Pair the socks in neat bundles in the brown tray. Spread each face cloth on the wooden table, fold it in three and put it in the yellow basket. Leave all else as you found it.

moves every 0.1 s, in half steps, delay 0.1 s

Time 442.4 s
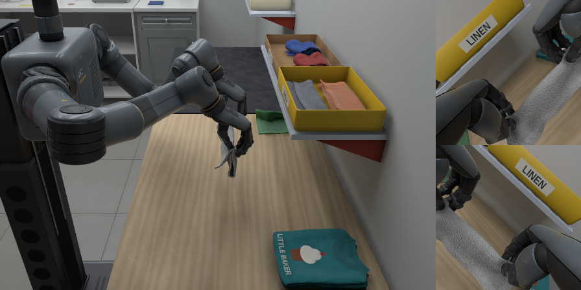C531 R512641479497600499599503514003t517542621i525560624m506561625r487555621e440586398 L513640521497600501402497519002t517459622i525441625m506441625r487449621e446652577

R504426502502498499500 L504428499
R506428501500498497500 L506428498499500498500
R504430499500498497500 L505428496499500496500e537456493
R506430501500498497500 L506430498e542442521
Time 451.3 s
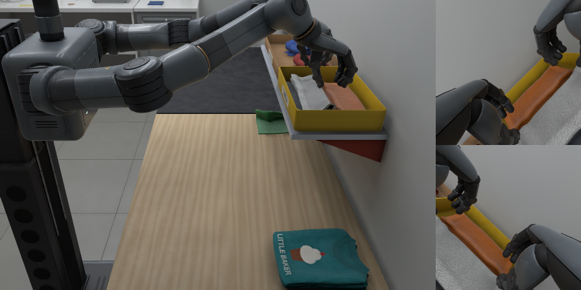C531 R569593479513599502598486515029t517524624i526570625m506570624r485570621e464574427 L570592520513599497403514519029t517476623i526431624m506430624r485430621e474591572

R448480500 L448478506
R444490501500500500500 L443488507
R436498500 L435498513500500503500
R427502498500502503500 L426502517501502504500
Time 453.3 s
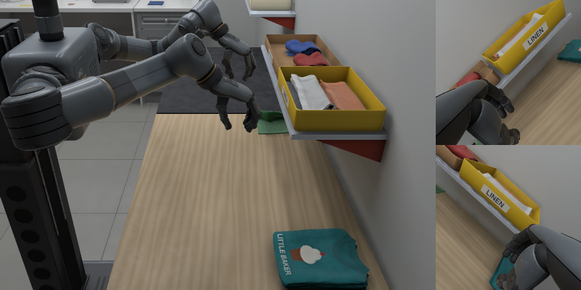C531 R513620466506600501599494510029t517524624i526570625m506570624r485570621e426576393 L519620556505600499403505523029t516476623i526431624m506430624r485430621e443623621

R477560472 L499574553501502502500
R480550475 L501564546501502504500
R487530485 L501538529
hold
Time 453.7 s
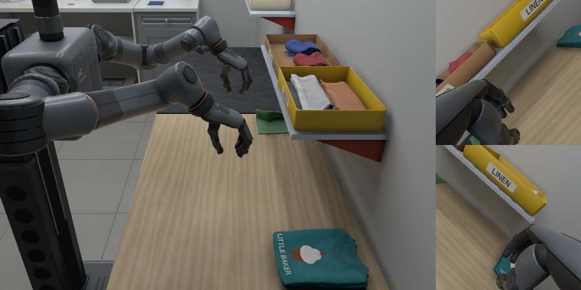C531 R508633460506600501599494510029t517524624i526570625m506570624r485570621e418577391 L518636567503600499403503525029t516476623i526431624m506430624r485430621e431628627

L502500499
hold
R500500500500502500500
hold
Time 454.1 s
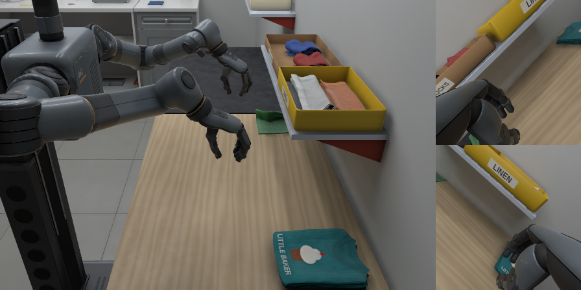C531 R507634460506600501599494510029t517524624i526570625m506570624r485570621e417577390 L519638569502600499403503524029t516476623i526431624m506430624r485430621e430629627

R495510496 L501514512
R486526488500502503500 L506540528501502502500
R480538480 L511560542
R481542477 L515560544500502503500
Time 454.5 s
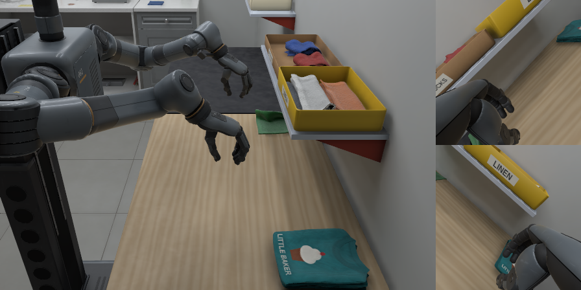C531 R505638458505600500600495508029t517524624i526570625m506570624r485570621e415577390 L520643572502600500403502525029t516476623i526431624m506430624r485430621e426630628

R484540477e479514495 L516558543500502503500
R484540477500502500500e477520492 L521560542501502502500
R484542477e477514492 L523562542502502503500
R485538479e479504495 L525560541
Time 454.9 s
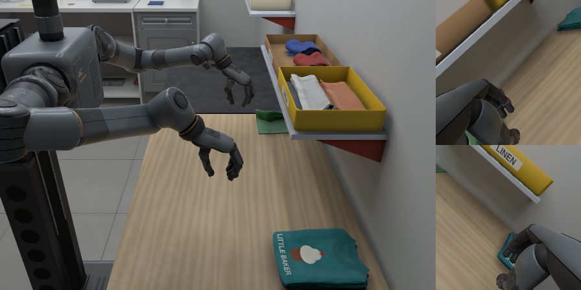C531 R502646453505600500600495507029t517524624i526570625m506570624r485570621e411580389 L523655581500600500404500526029t516476623i526431624m506430624r485430621e423632628

R485536479e480500497 L527558540501500502500
R487534482 L528556539501500502500
R488530484 L530548538501502502500
R489526485 L529544533
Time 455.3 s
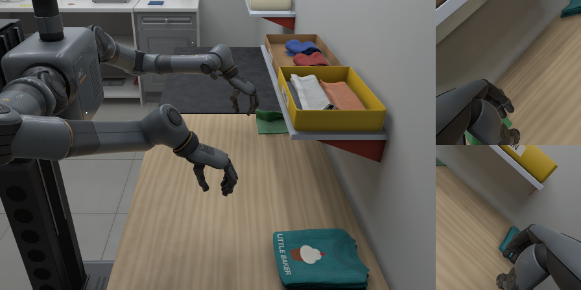C531 R499653449505600500600495507029t517524624i526570625m506570624r485570621e407580388 L529667589498600501404498527029t516476623i526431624m506430624r485430621e423634627

R489524488 L531540532501500502500
R490524490 L536538533
R491522491 L542534531
R491520491 L546532529501500502500
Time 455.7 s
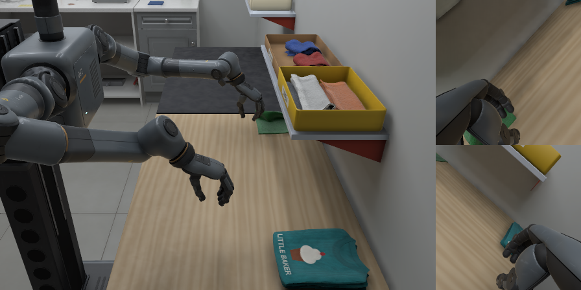C531 R496659446505600500600495507029t517524624i526570625m506570624r485570621e406580388 L537677598496600501404496528029t516476623i526431624m506430624r485430621e429635623

R493516493 L544528527
R494514495 L538526522
R496510498 L529526516
R497508500 L517526510
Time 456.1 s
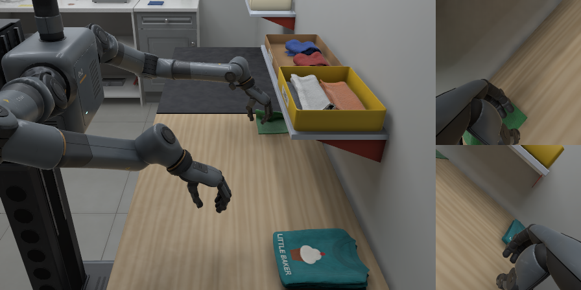C531 R495663445505600500600495507029t517524624i526570625m506570624r485570621e405580388 L545683603495600502404495528029t516476623i526431624m506430624r485430621e435634620

R500508500 L509524506
R500506500 L505524504
R500504500 L502520503
L501516502
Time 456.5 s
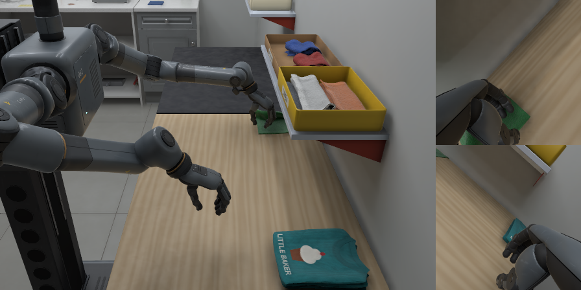C531 R495664445505600500600495507029t517524624i526570625m506570624r485570621e406581388 L548689604495600502404495528029t516476623i526431624m506430624r485430621e438636617

L500510500
R499500498 L500504500
hold
hold
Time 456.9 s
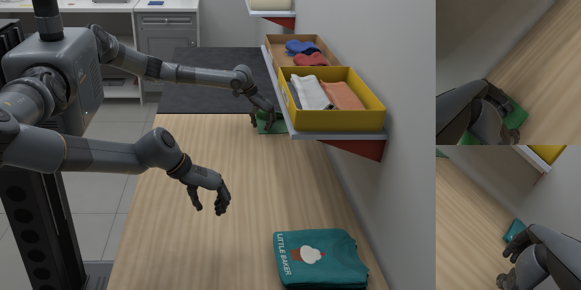C531 R495665445505600500600495507029t517524624i526570625m506570624r485570621e406581388 L548691604495600502404495528029t516476623i526431624m506430624r485430621e438636616

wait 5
L500500500
L500502500
L500504500
L500506500
L500506500
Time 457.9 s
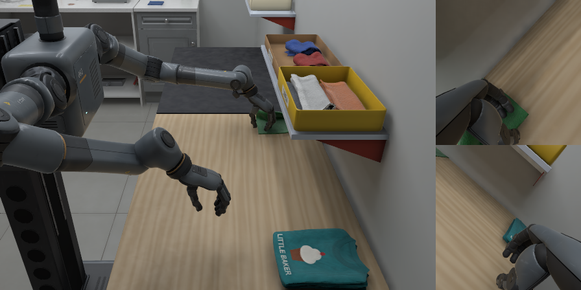C531 R495665445505600500600495507029t517524624i526570625m506570624r485570621e406581388 L548691604495600502404495528029t516476623i526431624m506430624r485430621e438636616

L500506500
L498506501
L498506501
L498506501
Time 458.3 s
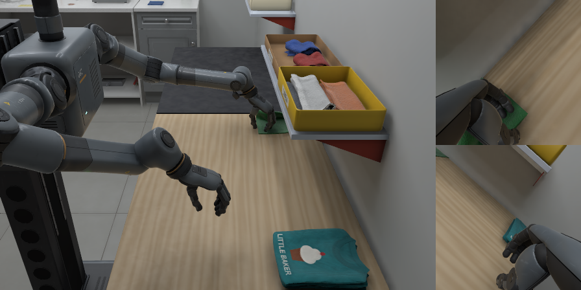C531 R495665445505600500600495507029t517524624i526570625m506570624r485570621e406581388 L548692604496600502404496528029t516476623i526431624m506431624r485430621e438637616

Li500499501
L498508501m500500501
hold
hold
R501500502 Li500498500
Lm500499500
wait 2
L498508497
L493506487
L487506475500500503500i500498501
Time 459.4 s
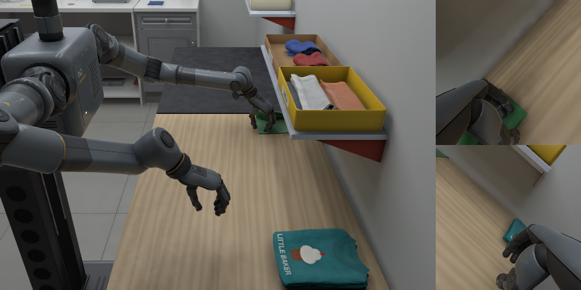C531 R495664445505600500600495507029t517524624i526570625m506570624r485570621e406581388 L548692604496600502404496528029t516476623i526431625m506431624r485430621e438637616

L482506461
L478506452500500503500i500498500
L476506446
L476506446
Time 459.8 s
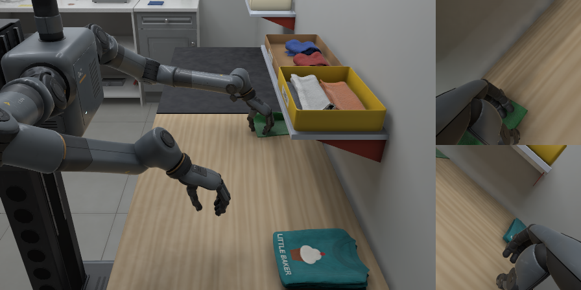C531 R495664445505600500600495507029t517524624i526570625m506570624r485570621e406581388 L545692597496600502404496527029t516476623i526430625m506430624r485430621e435639616

L476506446500500503500
L474504447m500499501
L473506446
L473506446500500503500i500500501
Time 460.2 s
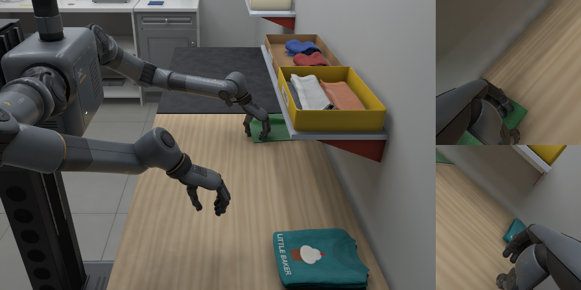C531 R495665445505600500600495507029t517524624i526570625m506570624r485570621e406581388 L540692586495600502404495527030t517476623i526429625m506430625r485430621e432642615

L474504444
L474506444
L473506443i500501500
L472506444
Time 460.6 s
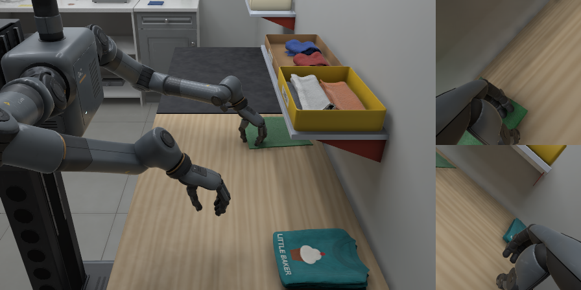C531 R495664445505600500600495507029t517524624i526570625m506570624r485570621e406581388 L535692575495600502404495527030t516476623i526430625m506430625r485430621e430645614

L472504444
L472504444m500500499
L473504443i500500499
L473504443
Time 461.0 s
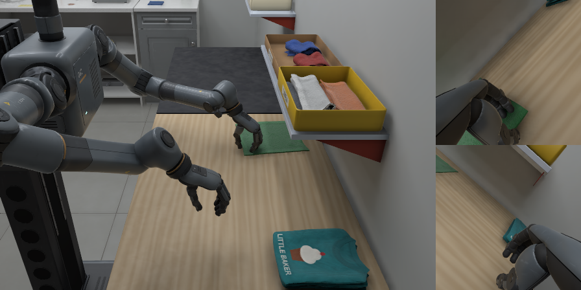C531 R495665445505600500600495507029t517524624i526570625m506570624r485570621e406581388 L529692563495600502404494527029t516476623i526431625m506430625r485430621e429648611

L472504441
L473502443i500499500
L470502442m500499501
L470504442
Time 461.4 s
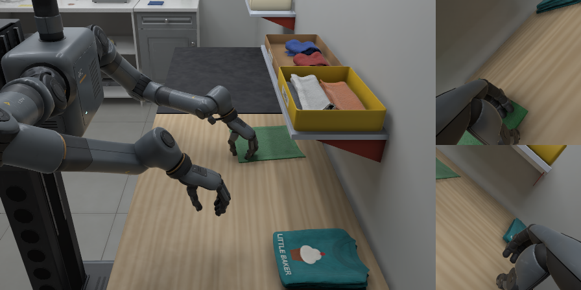C531 R495665445505600500600495507029t517524624i526570625m506570624r485570621e406581388 L524692551494600502404494527029t516476623i526431624m506430624r485430621e428651607

L472504441i500499501
L473502443
L470502442
L470504442
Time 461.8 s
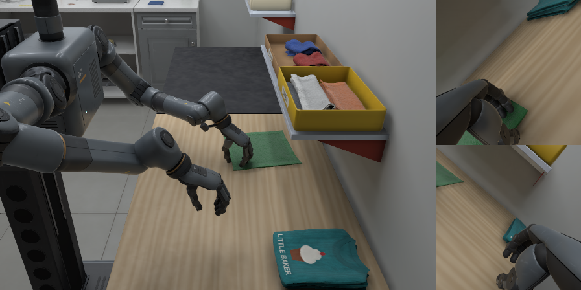C531 R495664445505600500600495507029t517524624i526570625m506570624r485570621e406581388 L518692538494600501404494527030t516476623i526430625m506430625r485430621e428655601

L470504442
L471502440
L471502440
L472504444m500501500
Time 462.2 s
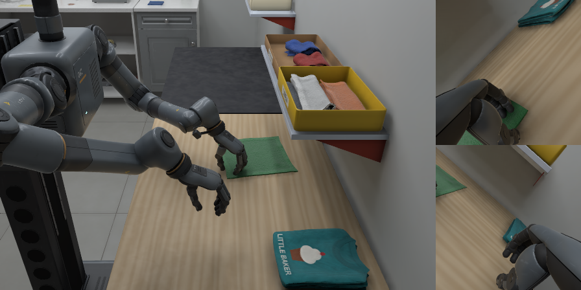C531 R495664445505600500600495507029t517524624i526570625m506570624r485570621e406581388 L511692525494600501404494527030t516476623i526430625m506430625r485430621e428658594

L477502455
L485502469
L491504484
hold
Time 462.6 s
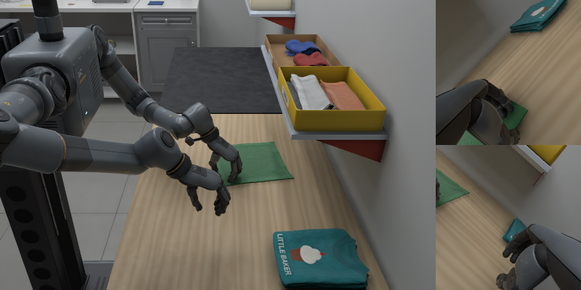C531 R495665445505600500600495507029t517524624i526570625m506570624r485570621e406581388 L507692517494600501404494527029t516476623i526430625m506431625r485430621e428659590

L500502500m500499500
hold
L499502498i500500499
L491502494
L482502489500502500500
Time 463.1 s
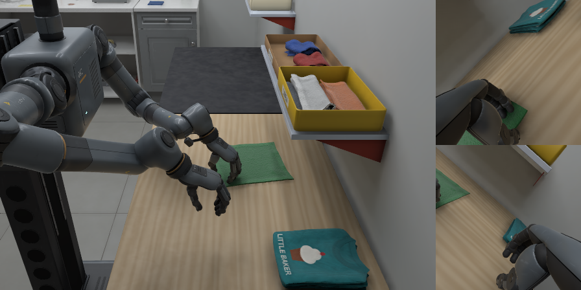C531 R495665445505600500600495507029t517524624i526570625m506570624r485570621e406581388 L507692517494600501404494527029t516476623i526430625m506431624r485430621e428660590

L471502481500504500500
L464502477500504500500i500501501
L461502477500504500500
L461502474500506500500
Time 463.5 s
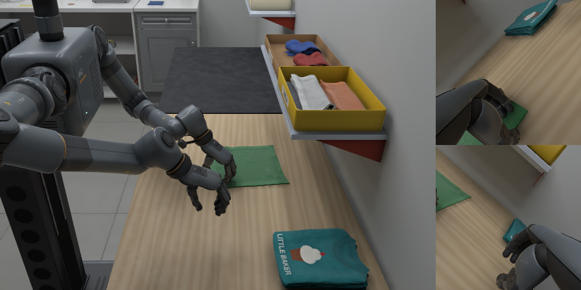C531 R495665445505600500600495507029t517524624i526570625m506570624r485570621e406581388 L501693512495600502405494529029t516476623i526430625m506430624r485430621e425661589

L462502475501506502500
L461502474500506503500m500499501
L461502474498504501500
L460502475500504500500m500500501
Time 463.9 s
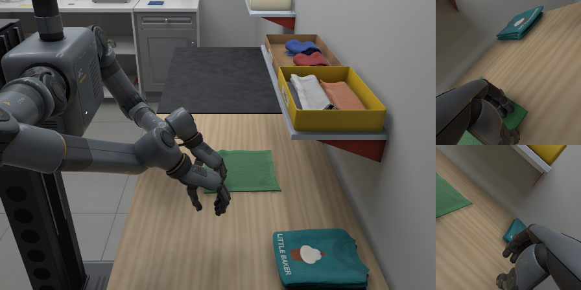C531 R495665445505600500600495507029t517524624i526570625m506570624r485570621e406581388 L493693507494600501406494533029t516476623i526431625m506430625r485430621e423663588

L461502477500504500500
L462502475500506500500
L462502475501506502500
L462502475501504502500
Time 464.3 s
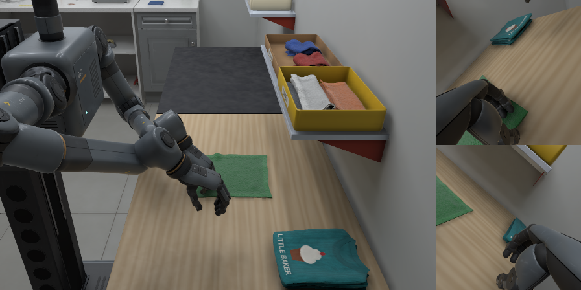C531 R495665445505600500600495507029t517524624i526570625m506570624r485570621e406581388 L484693502495600502407495536029t516476623i526431625m506430625r485430621e420664586

L470502480500504500500i500499499m500500499
L481502487
L489502495
hold
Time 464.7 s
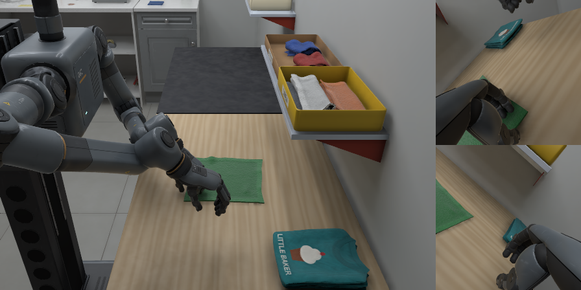C531 R495665445505600500600495507029t517524624i526570625m506570624r485570621e406581388 L479693498495600502408495538029t516476623i526430624m506431624r485430621e419665585

hold
L500494500
R498500501 L501488502i500501501
R496502505 L502480503
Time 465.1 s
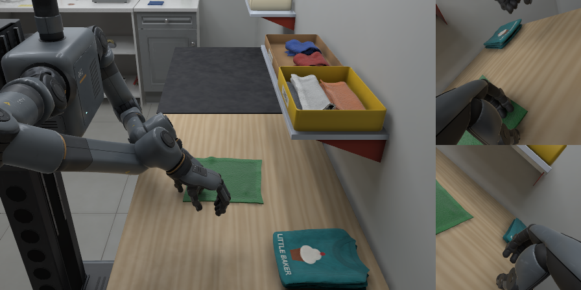C531 R495665445505600500600495507029t517524624i526570625m506570624r485570621e406581388 L479692498495600502408495538029t516476623i526430624m506430624r485430621e419665585

R493504507 L503476508499498498500
R493506510 L503478510
R492508516500500497500 L502482516499498498500
R490514527 L503484528499496498500
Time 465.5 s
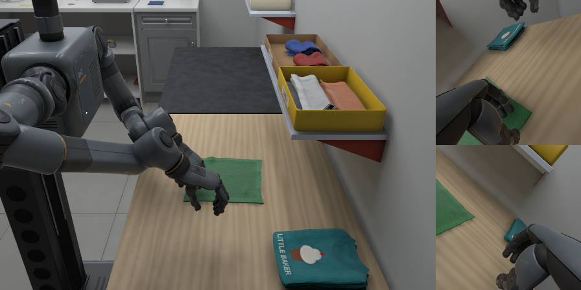C531 R494665447505600500600495507029t517524624i526570625m506570624r485570621e406583387 L479688500496600501407496538029t516476623i526431625m506430624r485430621e419665586

R487520539 L506488542500494497500
R483524555e513600493 L506490555499494496500e491496519
R483526562500502500500e496658501 L507492564499494496500e475490550
R480528564500506500500e495670516 L506494572498492497500e468484558
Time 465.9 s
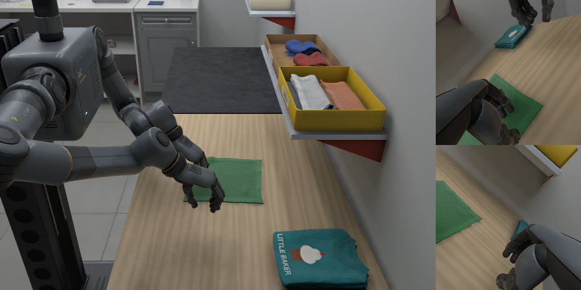C531 R491670456506600500600494507029t517524624i526570625m506570624r485570621e407603387 L480685509498600501406498534029t516476623i526431625m506430624r485430621e415664594

R479528570e514634532 L506494577498492497500
R480530574498502501500e527604537 L506498572500492497500
R482528575500502500500e529586540 L507498567500492497500
R481530573 L507500561500492497500
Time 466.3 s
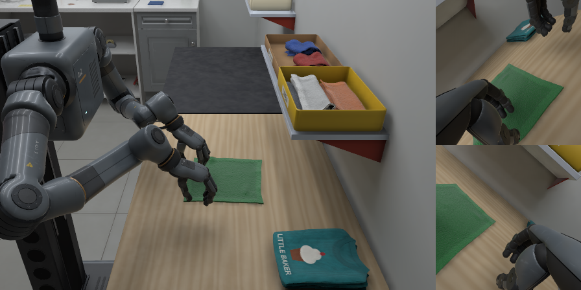C531 R486676471506600500600494504029t517524624i526570625m506570624r485570621e411628394 L482684525501600500404501528029t516476623i526431625m506430624r485430621e407660605

R480528574500502500500 L507502557499492496500
R480526574 L506506555499492496500
R481526573 L506508552500492497500
R484526566e525546548 L506510545499492498500
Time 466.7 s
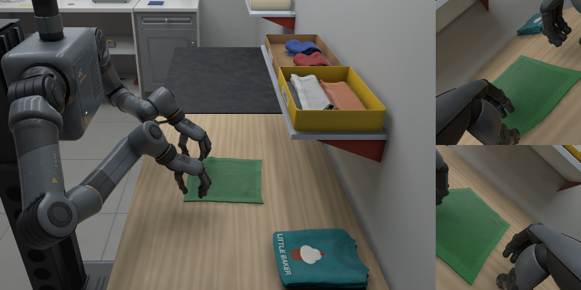C531 R482681485506600500600494502029t517524624i526570625m506570624r485570621e416640402 L483684536503600499403503523029t516476623i526431625m506430624r485430621e402657610

R487526554e519536540 L504510536499494498500
R492524533502502499500e509522526 L501512522
R495524514 L500514510
R498524504 L501516502
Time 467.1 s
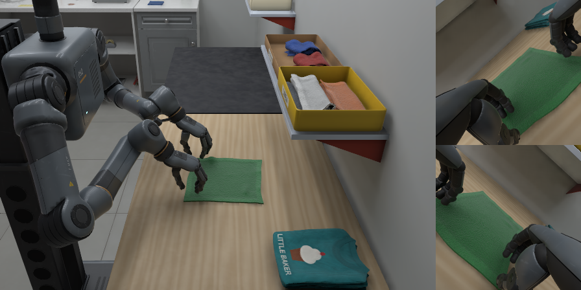C531 R479687497506600500600494502029t517524624i526570625m506570624r485570621e419648412 L484687544504600499402504519029t516476623i526431625m506430624r485430621e396654614

R500522500 L500520500
R502518499 L499520498
R500512500 L500514500500498500500
L500508500
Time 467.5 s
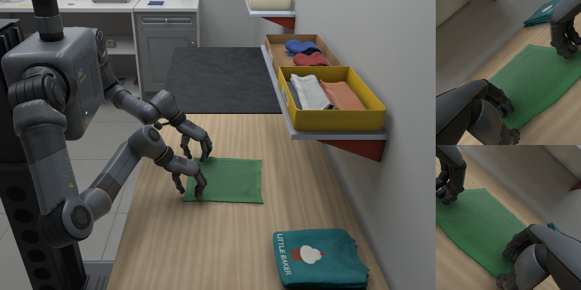C531 R480692497506600500600494502029t517524624i526570625m506570624r485570621e418649412 L484691544504600499402504519029t516476623i526431625m506430624r485430621e395655614

R499502498
hold
hold
hold
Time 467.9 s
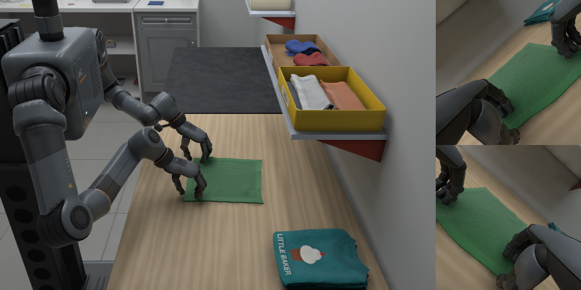C531 R479692497506600500600494502029t517524624i526570625m506570624r485570621e418649412 L484691544504600499402504519029t516476623i526431625m506430624r485430621e395655613

R501502502 L500502500
R501506502 L500504500
R500506500 L500506500
R500506500 L500508500
R500506500 L500508500
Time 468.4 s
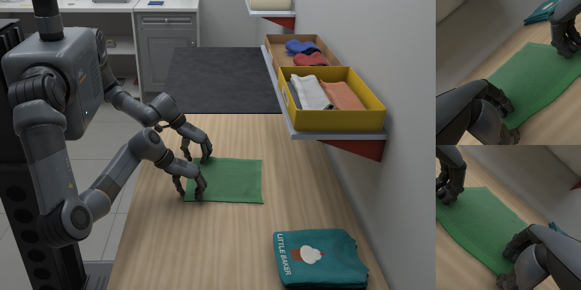C531 R480693497506600500600494501029t517524624i526570625m506570624r485570621e418649412 L484692544504600499402504519029t516476623i526431625m506430624r485430621e395655613

R500506500 L500506500
R500508500 L500506500
R500508500 L500508500
hold
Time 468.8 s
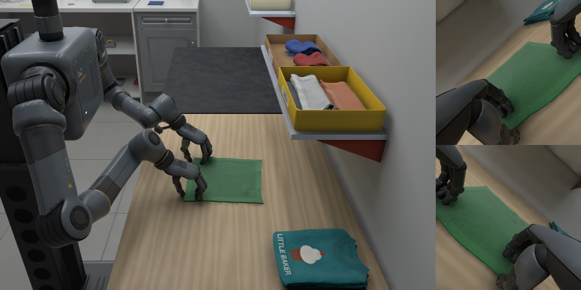C531 R479694497506600500600494502029t516524624i526570625m506570624r485570621e418649412 L484693544505600499402505519029t516476623i526431625m506431624r485430621e395655613

R502508499 Li500499500m500500501
Rt501499500
L500508500t500500501
hold
Li500499500
Lt501501500m500499500
Rt502499500
Rt501501500i500499500m500499500r500498500 Lt501499500i500501500m500501500r500501500
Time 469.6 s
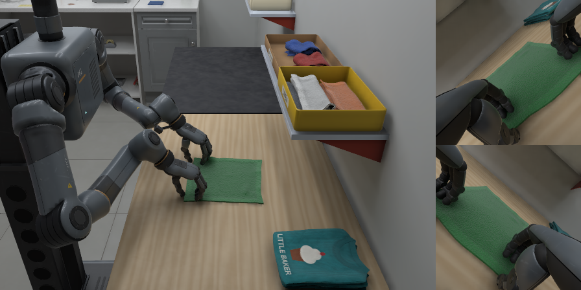C531 R479694497506600500600494502029t516524623i526570625m506570624r485570621e418649412 L484693544505600499402505519029t516475624i526431625m506431624r485430621e395655613

R502506499t501508499i500496499m500498500r501494500 Lt501496500i500502500r501506500
R504506499t502520495i499489497m500495498 L503508500t501489498i500505499m500503500
R506506498t504532489i499482495m500491497 L504506499t502478494i499511497m500506498
R507504500t504532486i499482494m500490497r500497500 L506506501t504468488i499517495m500510497r500503500
R504504499t503521490i499486495m500491498r500497500 L503506500t504470486i499518494m500510497r500503500
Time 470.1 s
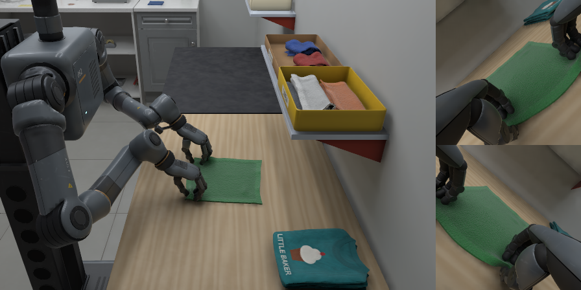C531 R480695497506600500600494502002t518543619i525560622m506564622r486564621e418649412 L485693544504600499402505519008t518461620i525438623m506435623r486436621e395656613

R503504500i499486495m500492498r500496500 L503504500t503480490i499514495m500508498r500503500
R504504499t503520491i499484495m500492498 L504504499t503482491m500506499r500504500
R506506498t503520490m500491497r500497500 L507506500t503481491i499516495m500506499
R506506498500500503500t503521489i499483493m500491497r500497500 Lt503482491m500506498r500503500
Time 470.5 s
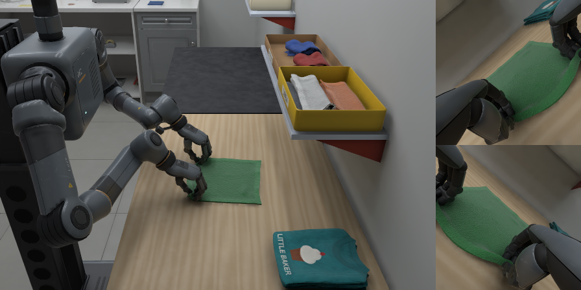C531 R481695497507600500600493502001t518544619i525560623m506562623r486560621e419649412 L485694544505600499402505519000t518454619i525440623m506441622r486440621e396656613

R506508498t503522489i499482493m500490497r500497500 L506506501t503480490i499517494m500507498r500503500
R507508500t503523488 L507508500r500503500
R507506500t503524488r500498500 L507508500t503479489i499517493m500507497
Ri498481492m500490496r500498500 L507508500t503477488i498519493m500508497r500502500
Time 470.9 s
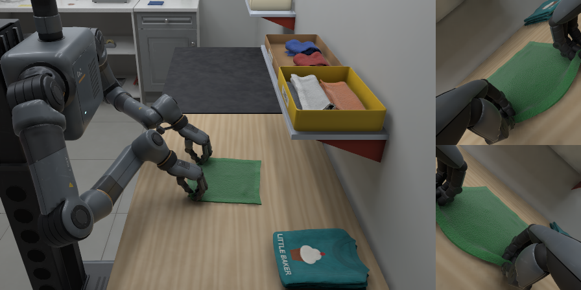C531 R482695497506600500600494502000t518543620i525559623m506560623r487557621e419649413 L486693543505600499402505519000t518455619i525441624m506442623r487443621e397656612

R506508498t503525487 L507508500t503476487i498519492
R507506500 L507506500m500508497
R507506500i498480492r500499500 Lt504475486i498520491m500509496r500501500
R506508498 L506508501
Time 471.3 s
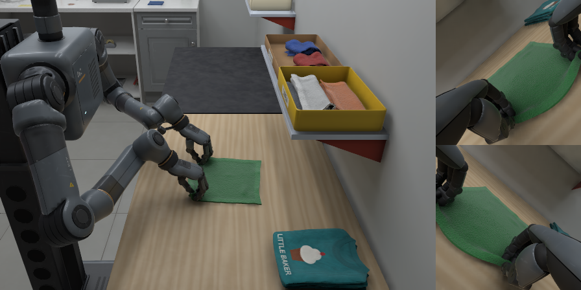C531 R483694497506600500600494502000t518544620i525559624m506559623r487555621e420649413 L487693543505600499402505519000t518455620i525441624m506443623r487445621e397656612

Rt503525487
Rt503526486m500490496r500499500 Lt504474486r500501500
Ri498480491
hold
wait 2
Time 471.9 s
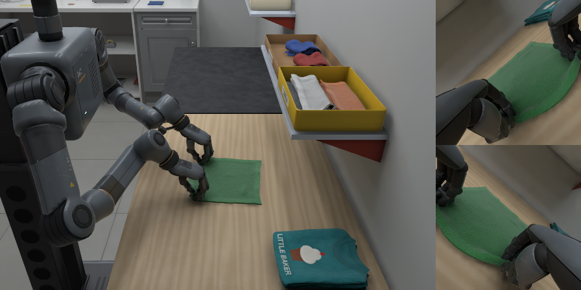C531 R483694497506600500600494502000t518543620i525559624m506558623r487554621e420649413 L487693543505600499402505519000t518455620i525441624m506443623r487446621e398656612

Li498521491
R503504498500500503500 L503504500502500503500
R503498498500500507500 L506498501502500506500
R506488498499500513500i498479491 L507490500503500510500
R509478499500500517500 L510478500502500516500m500510496r500501500
R512472499501498519500t504527486r500499500 L512472499502500520500
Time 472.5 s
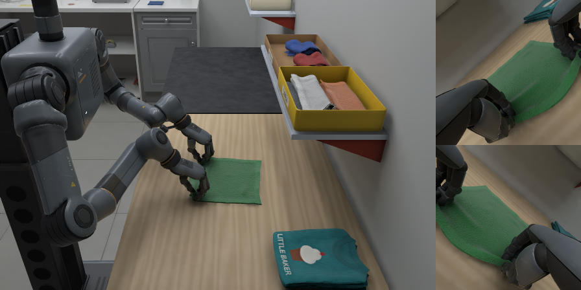C531 R484693497500600500600500501000t518544620i525559624m506558624r487554621e422649413 L488692543499600500402499519000t518454620i525441624m506443623r487446621e402656611

R512474499501498522500m500490496 L512472499502500520500
R516474498500500524500m500489496 L516476498504500522500t504473485
R522476499500500524500t504527485i498478490r500499500 L522480499504500522500i498522491
R528480497502500523500 L529480499503500525500
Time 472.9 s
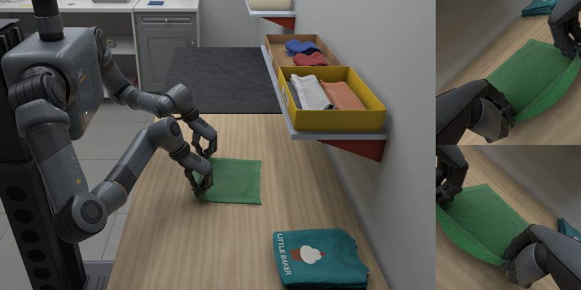C531 R486688496486599501599514502000t518544621i525559625m506558624r487553621e427648415 L490687543486599501403486518000t518455620i525441624m506443624r487447621e411656609

R533482498503500525500t504528485m500488495r500499500 L533482498502502526500i498522490m500510495r500501500
R536486496502500526500 L536484499503500525500t504472484i498522490m500511495
R536490496500500524500 L536490499502500523500
R535496497501500522500t504528484i498477490r500499500 L536496499501500522500
